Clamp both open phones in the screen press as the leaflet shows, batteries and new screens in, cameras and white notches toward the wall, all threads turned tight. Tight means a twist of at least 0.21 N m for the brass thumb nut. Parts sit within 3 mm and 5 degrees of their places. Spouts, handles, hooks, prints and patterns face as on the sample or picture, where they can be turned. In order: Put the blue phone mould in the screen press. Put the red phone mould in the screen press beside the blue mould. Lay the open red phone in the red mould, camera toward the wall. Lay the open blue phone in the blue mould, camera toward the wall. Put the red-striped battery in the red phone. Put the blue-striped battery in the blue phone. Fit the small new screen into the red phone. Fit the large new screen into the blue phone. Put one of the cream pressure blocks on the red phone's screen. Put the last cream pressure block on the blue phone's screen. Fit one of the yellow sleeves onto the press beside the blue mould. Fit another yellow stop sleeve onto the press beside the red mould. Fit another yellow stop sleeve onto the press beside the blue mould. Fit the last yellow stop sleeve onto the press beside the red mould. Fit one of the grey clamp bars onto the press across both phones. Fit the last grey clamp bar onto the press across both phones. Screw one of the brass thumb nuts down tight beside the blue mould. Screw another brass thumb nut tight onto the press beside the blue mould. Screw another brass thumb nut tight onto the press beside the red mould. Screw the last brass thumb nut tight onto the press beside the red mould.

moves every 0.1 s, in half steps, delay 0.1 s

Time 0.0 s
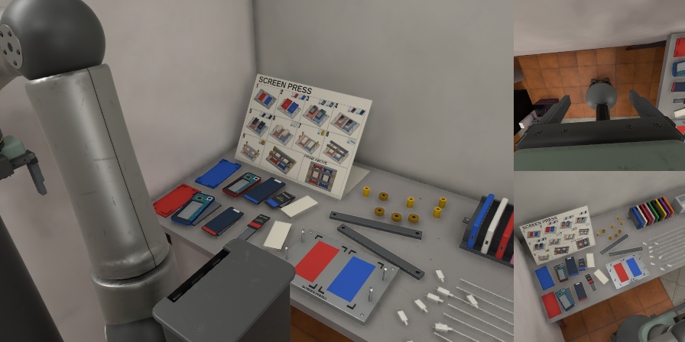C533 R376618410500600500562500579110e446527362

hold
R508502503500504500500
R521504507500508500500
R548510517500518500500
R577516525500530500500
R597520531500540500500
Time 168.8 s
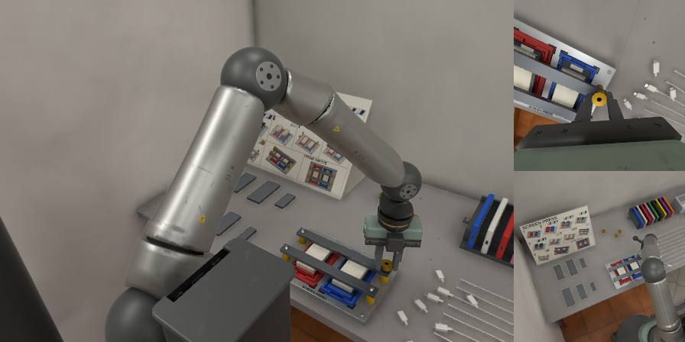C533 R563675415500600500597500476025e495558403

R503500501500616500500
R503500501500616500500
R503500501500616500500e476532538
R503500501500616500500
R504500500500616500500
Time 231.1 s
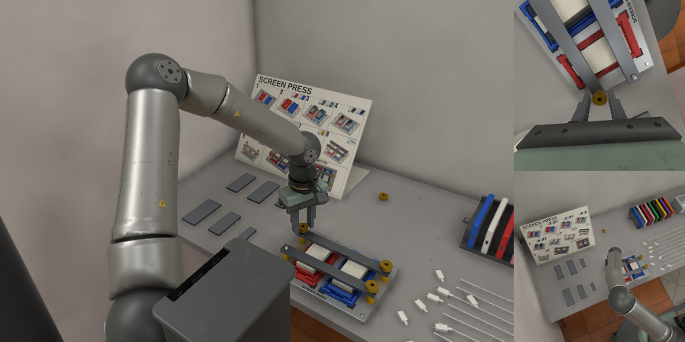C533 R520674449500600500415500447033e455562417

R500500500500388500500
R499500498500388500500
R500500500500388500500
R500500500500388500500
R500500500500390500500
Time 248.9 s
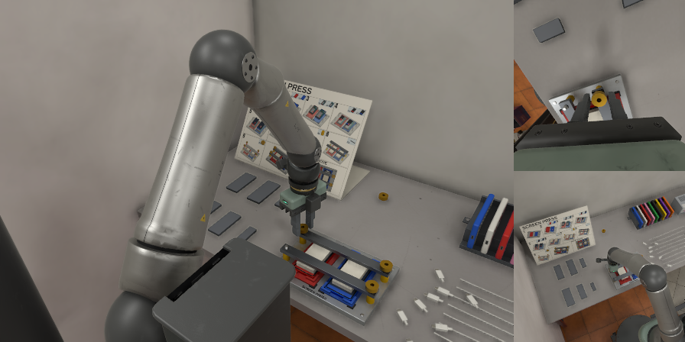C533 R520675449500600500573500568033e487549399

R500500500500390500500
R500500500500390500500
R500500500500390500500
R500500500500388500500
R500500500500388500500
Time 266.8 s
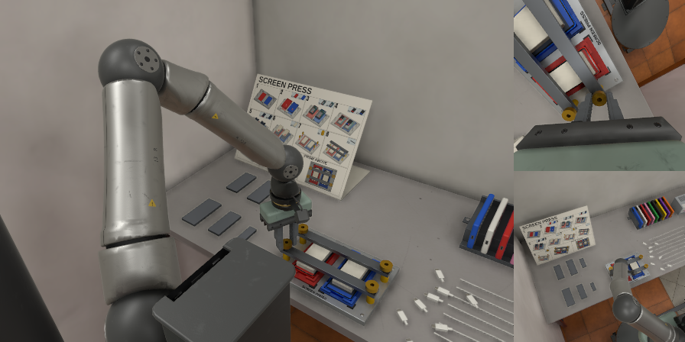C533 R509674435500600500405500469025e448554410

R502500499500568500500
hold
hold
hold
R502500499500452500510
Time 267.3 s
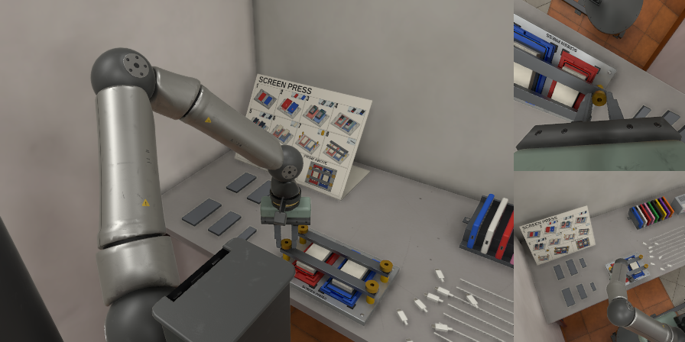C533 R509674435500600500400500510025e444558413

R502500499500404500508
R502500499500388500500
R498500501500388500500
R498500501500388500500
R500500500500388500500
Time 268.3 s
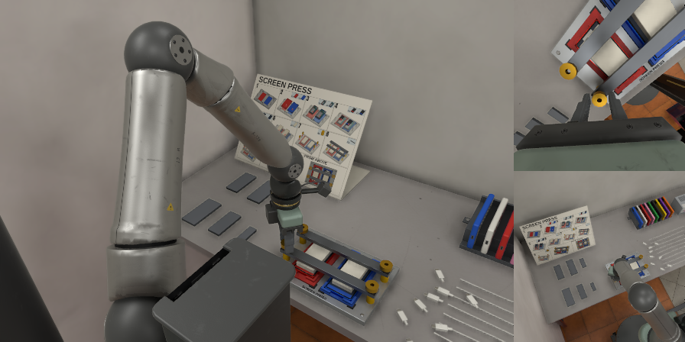C533 R509674435500600500531500405033e462546402

R499500498500390500500
R500500500500388500500
R500500500500388500500
R500500500499390498500
R499500498499390498500
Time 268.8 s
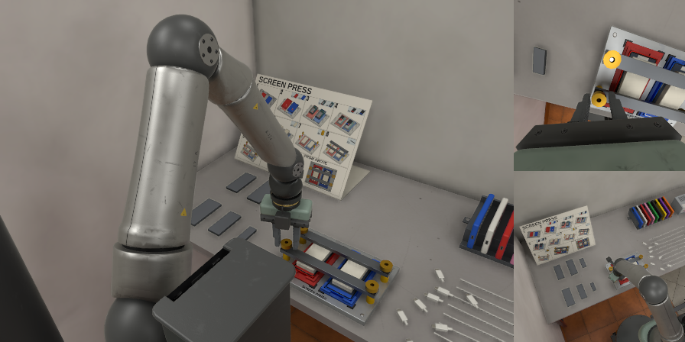C533 R509674435500600500598500481033e472543396

R500500500500388500500
R500500500500388500500
R500500500500390500500
R500500500500390500500
R500500500500390500500e527500487
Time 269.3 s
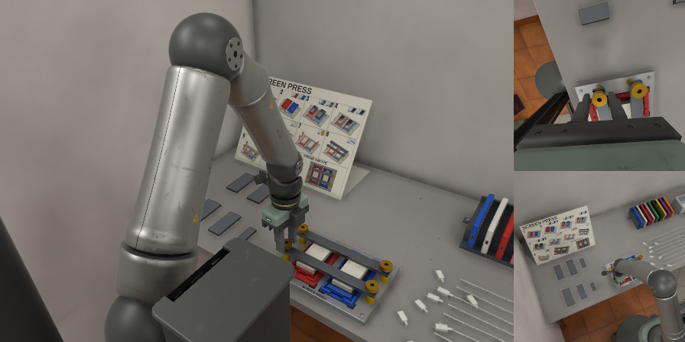C533 R509674435500600500563500577033e481542391

R500500500500390500500
R500500500498388501500
R502500499500404500487
R500500500500486500500
R499500498500572500500
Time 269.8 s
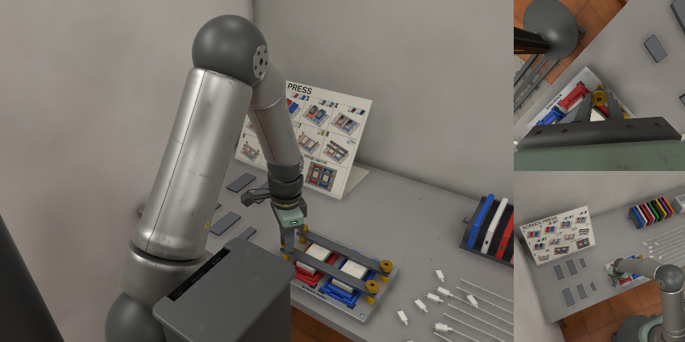C533 R509674435500600500482500598026e489542387

R500500500500610500500
R500500500500618500500
R500500500500618500500
R500500500500616500500
R500500500500616500500
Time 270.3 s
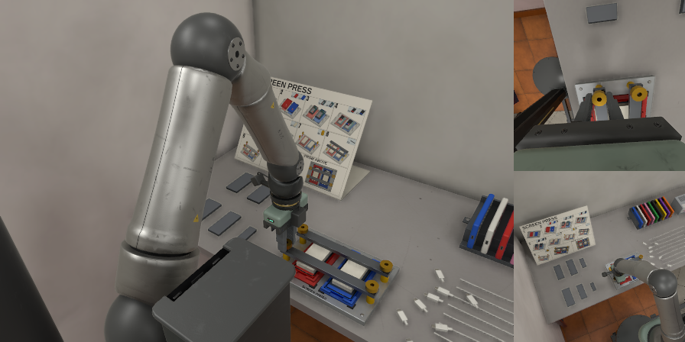C533 R509674435500600500572500569025e482542391

R501500502500616500500
R501500502500616500500
R501500502500616500500
R501500502500616500500
R501500502500616500500
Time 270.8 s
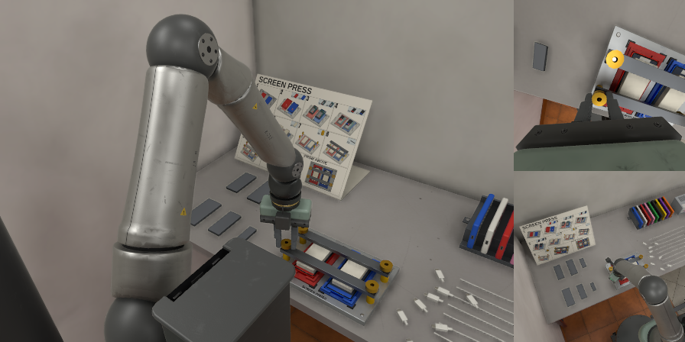C533 R509674435500600500594500466025e472543396

R503500501500616500500
R503500501500616500500
R503500501500616500500
R503500501500616500500
R503500501500616500500
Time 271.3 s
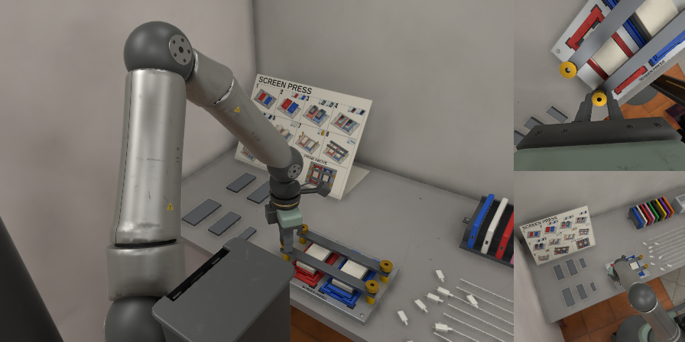C533 R509675435499600500510500401025e462546402

R503500501499616498500e453526527
R502500499499616498500
R504500498500616500500
R504500498500616500500
R502500499500616500500
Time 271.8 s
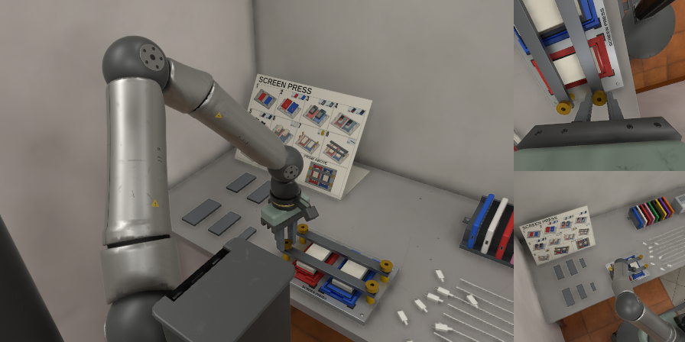C533 R509675435499600500415500447025e451552409

R502500499500616500500
R502500499498608501500
R502500499498566501500
R502500499499522498500
hold
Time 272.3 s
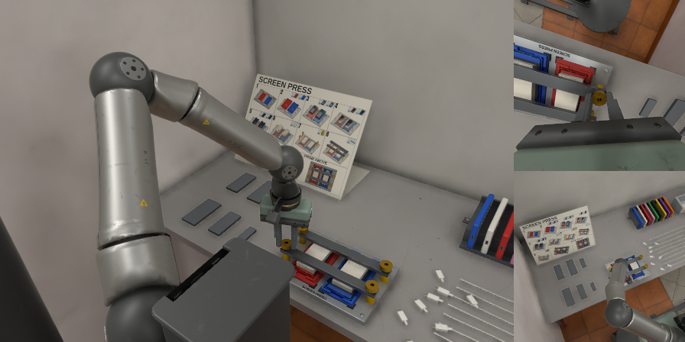C533 R509675435500600500404500529025e442560414

hold
R501500497500450500510
R501500497500400500508
R500500500499384498500
R498500501499384498500e531476481
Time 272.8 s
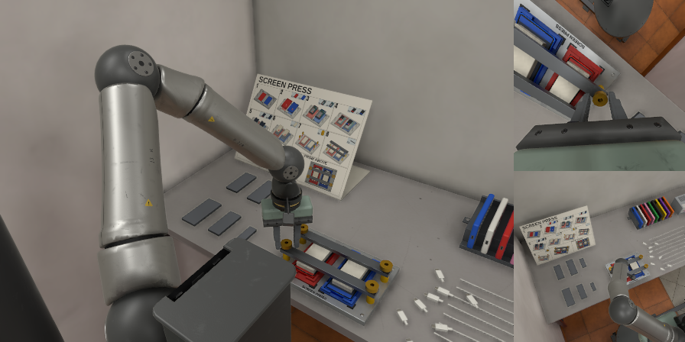C533 R510675435500600500402500482033e446556412

R500500500500384500500
R500500500500384500500
R500500500500384500500
R500500500498384501500
R500500500500384500500
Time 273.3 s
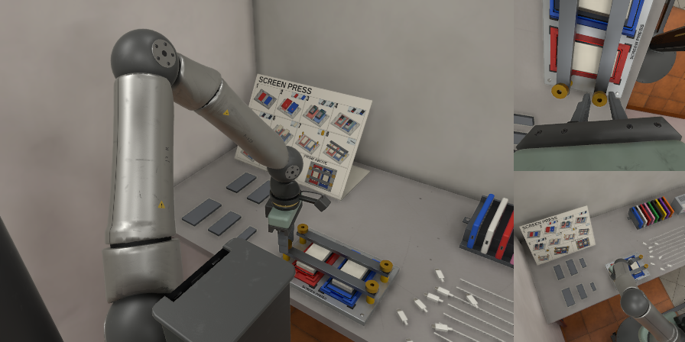C533 R509675435500600500474500404033e456549406

R500500500500384500500
R499500498500384500500
R500500500500384500500
R500500500500384500500
R500500500500386500500
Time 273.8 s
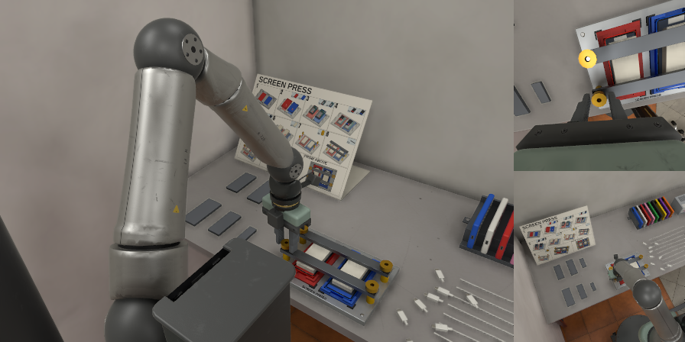C533 R509675435500600500575500434033e467544400

R500500500500384500500
R500500500500384500500
R500500500500384500500
R500500500500384500500
R500500500500386500500
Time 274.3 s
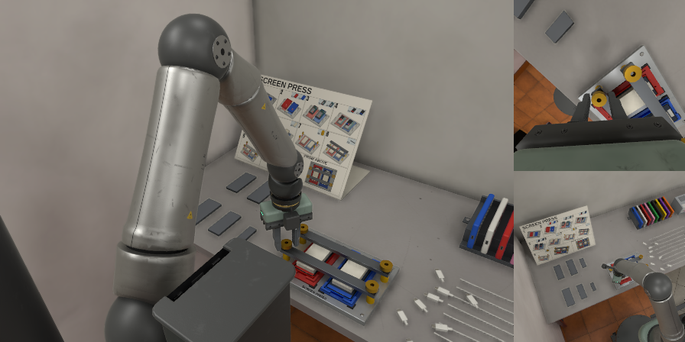C533 R509675435500600500592500539033e477542394

R500500500500386500500
R500500500500384500500
R500500500500384500500
R500500500500384500500
R500500500500400500487
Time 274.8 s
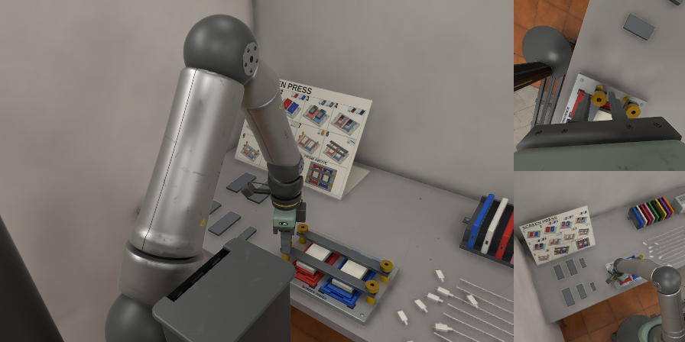C533 R509675435500600500505500600033e486542389

R500500500500484500500
R500500500500572500500
R500500500500610500500
R500500500500616500500
R500500500500618500493
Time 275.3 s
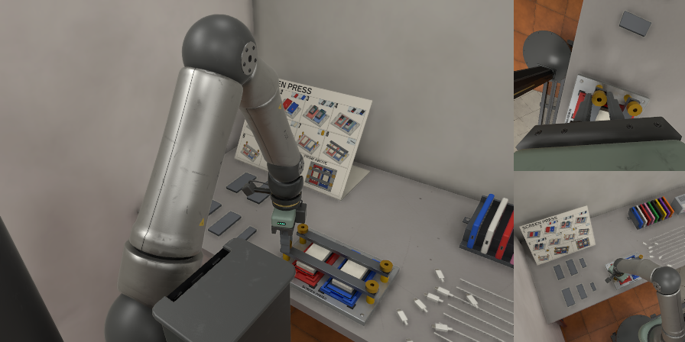C533 R509675435500600500534500594027e486542389

R500500500500618500504
R500500500500616500500
R501500502500616500500
R501500502500616500500e458506524
R501500502500616500500
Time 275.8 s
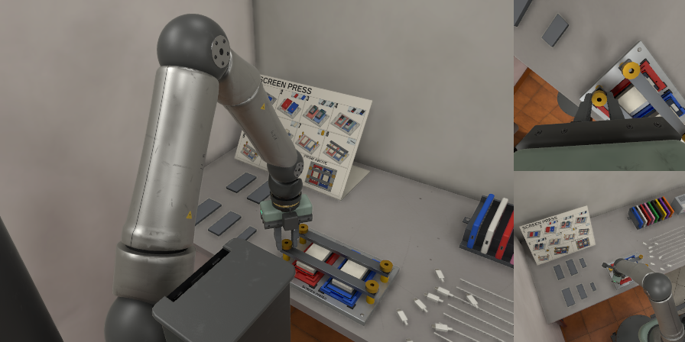C533 R509675435500600500600500509027e477542394

R501500502500616500500
R501500502500616500500
R503500501500616500500
R503500501500616500500
R503500501500616500500
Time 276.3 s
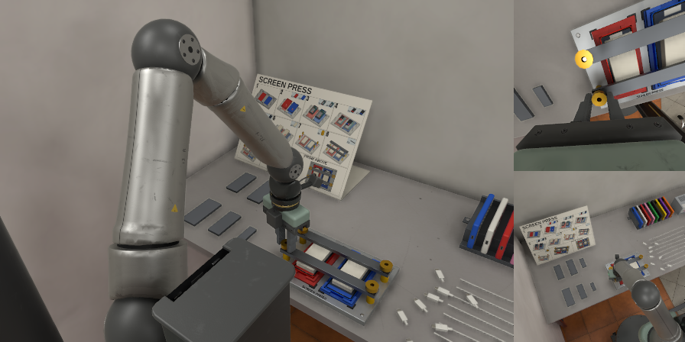C533 R509675435500600500552500415027e466545400

R503500501500616500500
R503500501499616498500
R503500501499616498500
R502500499500616500500
R502500499500616500500
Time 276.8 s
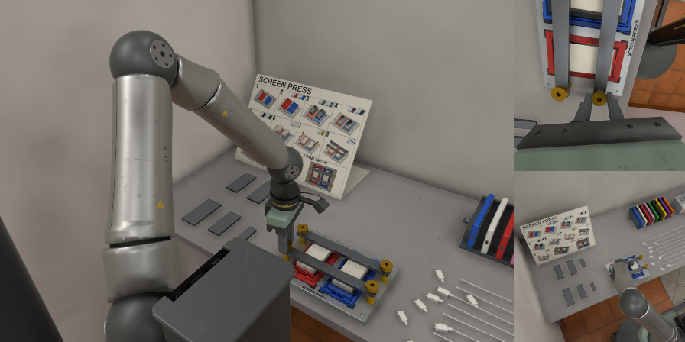C533 R509675435500600500446500416027e455550407

R502500499500616500500
R502500499500616500500
R502500499498616501500
R502500499498608501500
R502500499499566498500
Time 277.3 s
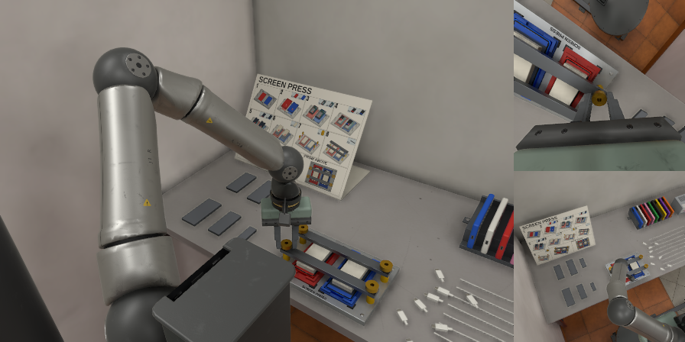C533 R509675435499600500401499510027e444558413

R502500499499522498500
hold
hold
R502500499500450500510
R502500499500400500506
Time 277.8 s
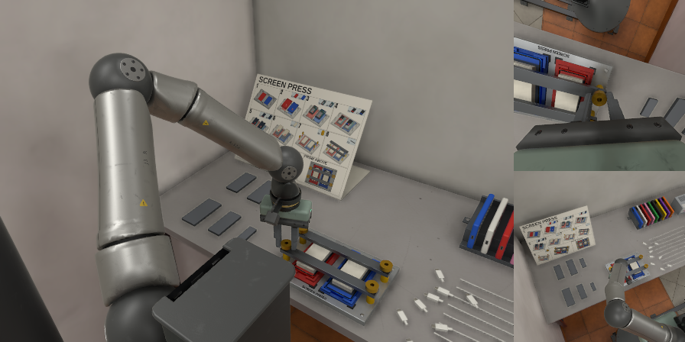C533 R509675435500600500403500524030e442560414

R499500498500384500500e531472481
R497500499499384498500
R500500500499384498500
R500500500500384500500
R500500500500384500500
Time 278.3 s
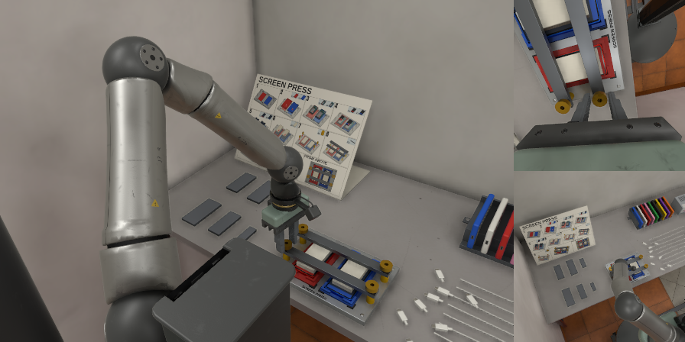C533 R509675435500600500443500418033e453551408

R500500500500384500500
R500500500498384501500
R500500500498384501500
R500500500500384500500
R500498500500384500500
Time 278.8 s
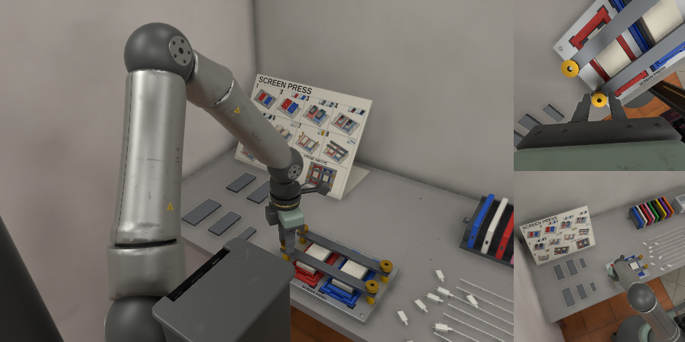C533 R509675435500600500540500408033e462547403

R499500498500386500500
R500500500500386500500
R500500500500384500500
R500500500500384500500
R500500500500384500500
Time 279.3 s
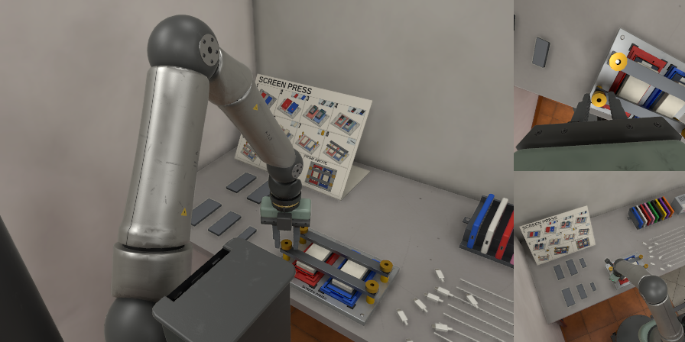C533 R509675435500600500600500495033e473543396

R500500500500384500500
R500500500500384500500
R500500500500386500500
R500500500500386500500
R500500500500384500500
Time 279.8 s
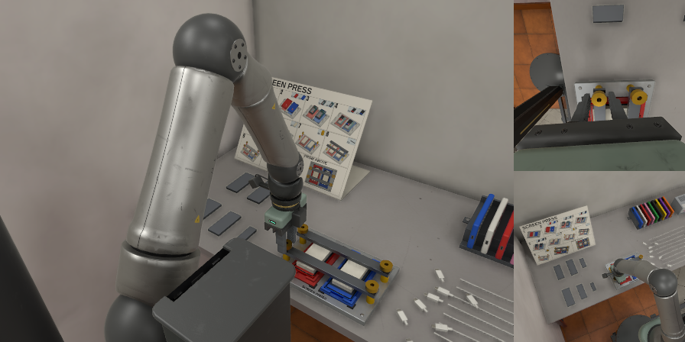C533 R509675435500600500548500588033e482542391

R500500500500384500500
R500500500500402500488
R500500500500484500500
R500500500500572500500
R500500500500610500500
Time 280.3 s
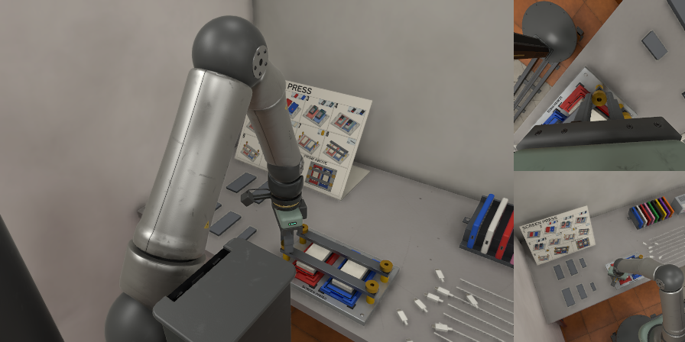C533 R509675435500600500491500600026e489542387

R500500500500616500495
R500500500500616500500
R500500500500616500500
R500500500500616500500
R501500502500616500500
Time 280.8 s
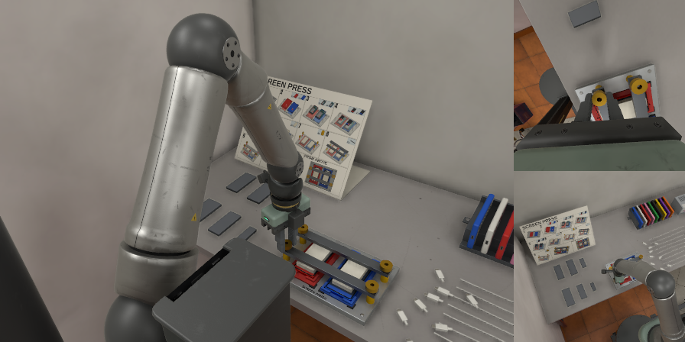C533 R509675435500600500585500552025e480542392

R501500502500616500500e458508524
R501500502500616500500
R501500502500616500500
R501500502500616500500
R503500501500616500500
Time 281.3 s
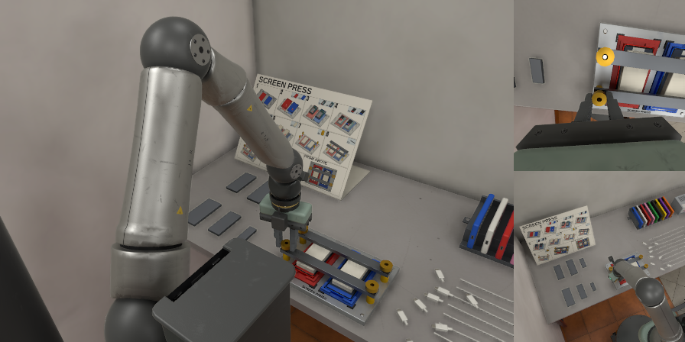C533 R509675435500600500584500446025e469544398

R503500501500616500500
R503500501500616500500
R503500501500616500500
R503500501500616500500
R504500500500616500500
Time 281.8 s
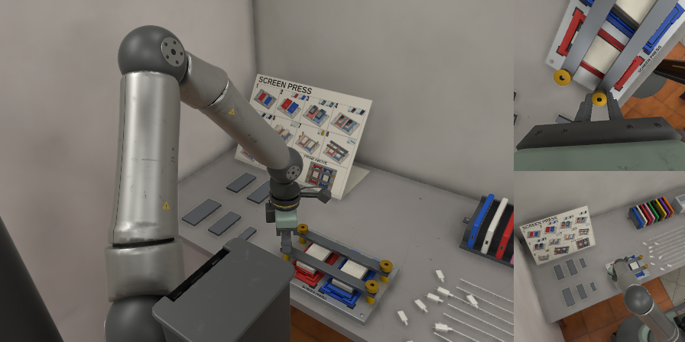C533 R509675435500600500477500403025e457549405

R504500500500616500500
R504500498499616498500
R504500498499616498500
R502500499500616500500
R502500499498616501500
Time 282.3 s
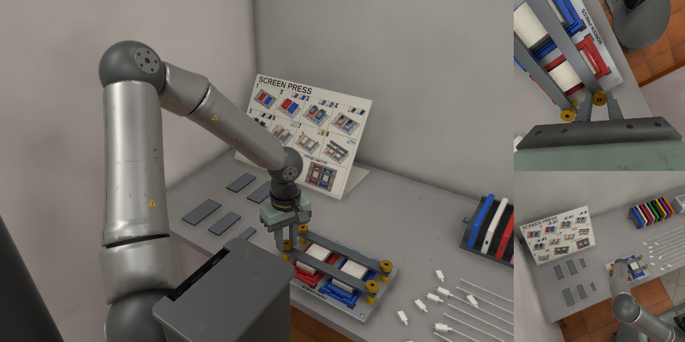C533 R509675435500600501406500467025e448554411

R502500499498608501500
R502500499500566500500
R501500497500522500500
R501500497500504500500
hold
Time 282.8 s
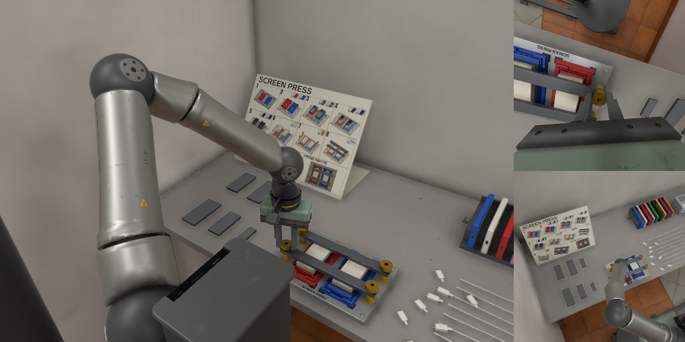C533 R509675435500600500404500529025e442560415

R501500497500492500510
R501500497499452498508
R500500500500410500500e523478487
R500500500500392500500
R500500500500388500500
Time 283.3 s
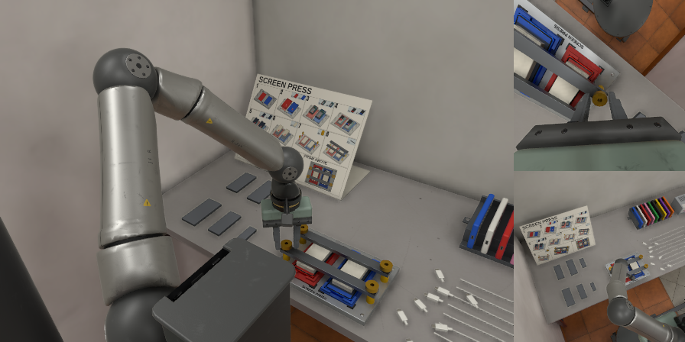C533 R509675435500600500401500484033e444558413

R499500498500388500500
R500500500500388500500
R500500500500388500500
R500500500500390500500
R500500500500390500500
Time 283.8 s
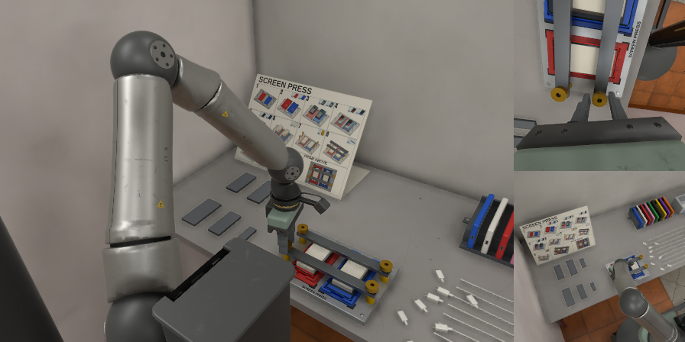C533 R509675435500600500468500405033e455550407

R500500500500388500500
R500500500500388500500
R500500500500390500500
R500500500500390500500
R500498500500390500500
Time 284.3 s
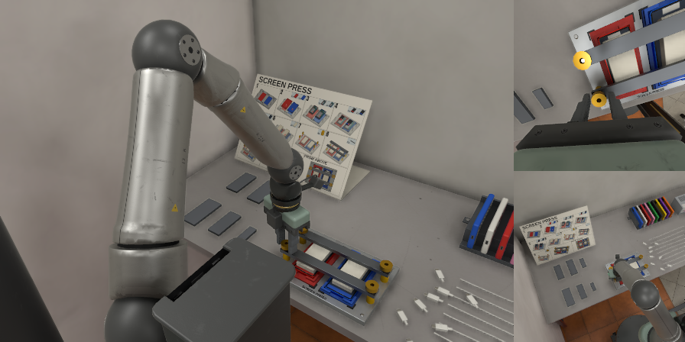C533 R509675435500600500567500426033e466545401

R500500500500390500500
R500500500500388500500
R500500500500388500500
R500500500500390500500
R500500500499390498500
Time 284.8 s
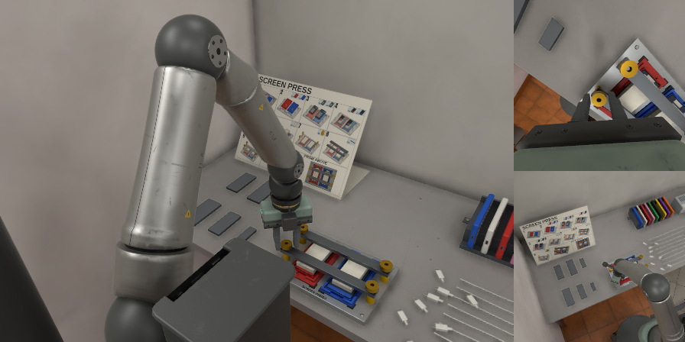C533 R509675435500600500597500524033e476543395

R500500500500390500500
R500500500500390500500
R500500500500390500500
R497500499500390500500
R500500500500388500500
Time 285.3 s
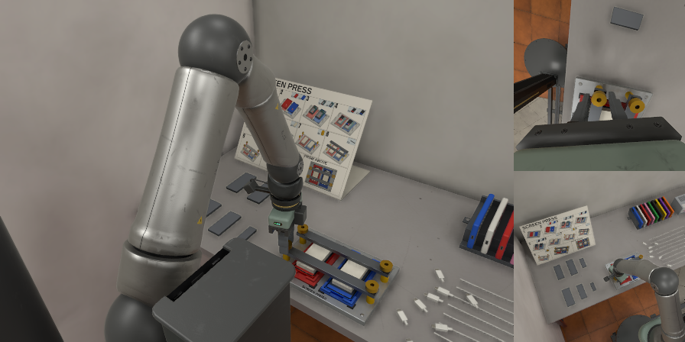C533 R509675435500600500526500597033e484542390

R502500499500388500500
R500500500500390500500
R500500500500390500500
R500500500500398500487
R500500500500438500500
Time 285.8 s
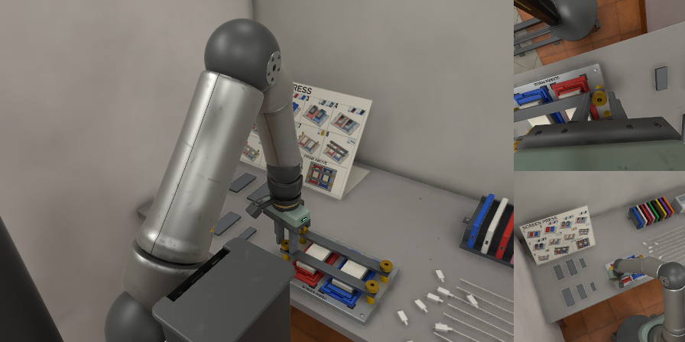C533 R509675435500600500428500569032e494543385

R499500498500478500500
hold
R499500498500502500493
R499500498500502500504
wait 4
R499500498498550501500
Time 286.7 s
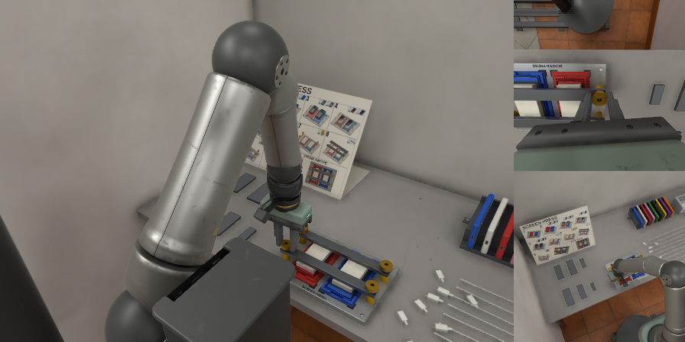C533 R509675435500600500416500555027e496543384

R499500498499598503500
R499500498500614500500e461494521
R499500498500614500500
R500500500500614500500
R500500500500614500500
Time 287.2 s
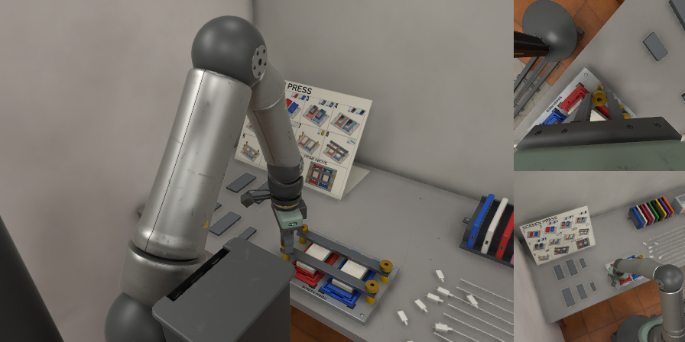C533 R509675435500600500491500600027e489542388

R500500500500614500500
R500500500500614500500
R500500500500612500500
R500500500500612500500
R501500502500612500500
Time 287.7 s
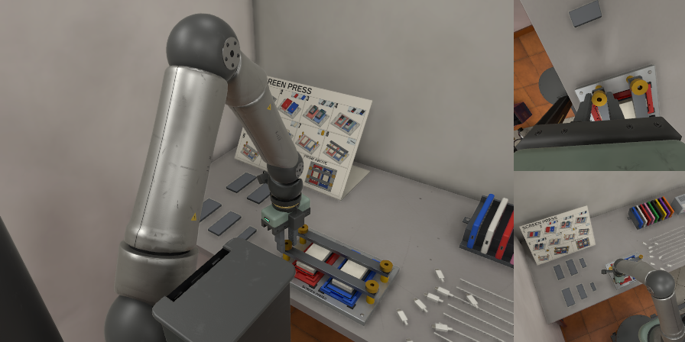C533 R509675435500600500585500553027e480542393

R501500502500612500500
R501500502500612500500
R501500502500612500500
R501500502500612500500
R503500501500612500500e458514524
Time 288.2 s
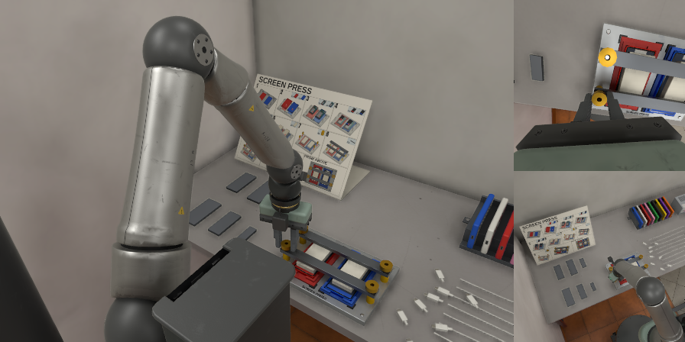C533 R509675435500600500581500441027e469544399

R503500501500614500500
R503500501500614500500
R503500501500612500500
R503502501500612500500
R502502499500612500500
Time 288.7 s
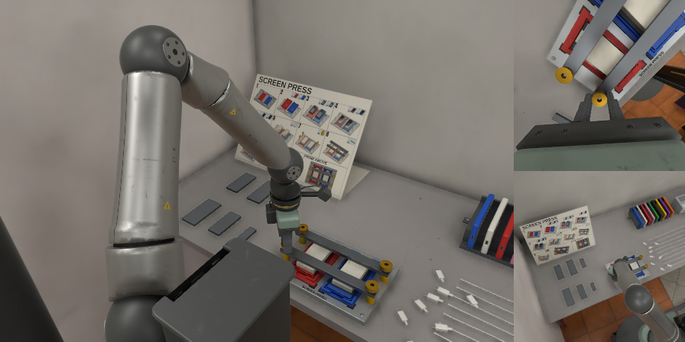C533 R509675435500600500486500401026e458549406

R500502500500612500504
R498502501500614500500
R498502501500608500500
R501502502500568500500
R502502499500524500500
